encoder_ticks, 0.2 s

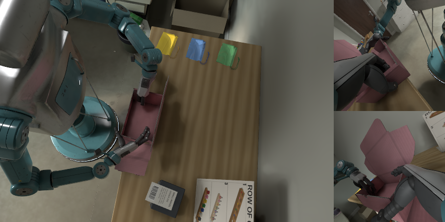R joints -4 29 -15 104 114 -37 -18, 392 -93 858, -6 98 -21, 98 10 15, 96, tips 15 -26 115, 21 115 119, 8 119 118. L joints 44 32 -50 104 73 -74 -43, 411 77 832, 0 -1 -100, 6 100 -1, 30, tips 15 -27 124, 21 -69 125, 4 -73 125. Torso joints 292. Base. Camera 501 -336 1919, 3 31 -95, 99 15 8
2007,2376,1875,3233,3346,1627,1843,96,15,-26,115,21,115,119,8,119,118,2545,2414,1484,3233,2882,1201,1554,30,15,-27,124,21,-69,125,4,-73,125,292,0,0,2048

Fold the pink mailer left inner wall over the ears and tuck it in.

2008,2376,1871,3228,3347,1627,1854,96,15,-26,115,21,115,119,4,117,119,2539,2418,1482,3227,2880,1207,1544,18,16,-35,123,21,-64,124,4,-71,124,291,0,0,2048
